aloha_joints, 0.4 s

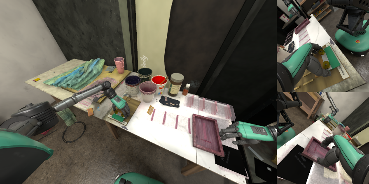R joints 30 67 -37 81 125 -73 -97, 429 -331 89, 2 26 -96, 7 96 26, 45, tips 15 17 124, 24 77 125, 7 77 125, -10 40 66, -22 39 59. L joints 51 48 -58 67 103 -81 -94, 462 278 25, -10 1 -99, 20 98 -1, 87, tips 16 3 124, 21 -99 125, 4 -99 125, -12 -98 122, -28 -93 108. Torso joints 238. Base. Camera 140 25 594, 69 23 -69, 29 -96 -4
[0.898, 0.845, -1.004, 1.174, 1.800, -1.419, -1.640, 0.91, 0.016, 0.003, 0.124, 0.021, -0.099, 0.125, 0.004, -0.099, 0.125, -0.012, -0.098, 0.122, -0.028, -0.093, 0.108, 0.520, 1.176, -0.646, 1.416, 2.186, -1.282, -1.691, 0.47, 0.015, 0.017, 0.124, 0.024, 0.077, 0.125, 0.007, 0.077, 0.125, -0.010, 0.040, 0.066, -0.022, 0.039, 0.059, 0.238, 0.000, 0.000, 0.000]

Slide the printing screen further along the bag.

[0.924, 0.873, -1.028, 1.207, 1.835, -1.426, -1.620, 1.00, 0.016, 0.012, 0.123, 0.021, -0.105, 0.124, 0.004, -0.106, 0.125, -0.012, -0.105, 0.122, -0.028, -0.103, 0.103, 0.520, 1.175, -0.646, 1.415, 2.186, -1.282, -1.692, 0.47, 0.015, 0.017, 0.124, 0.024, 0.077, 0.125, 0.007, 0.077, 0.125, -0.010, 0.041, 0.066, -0.021, 0.039, 0.059, 0.239, 0.000, 0.000, 0.001]
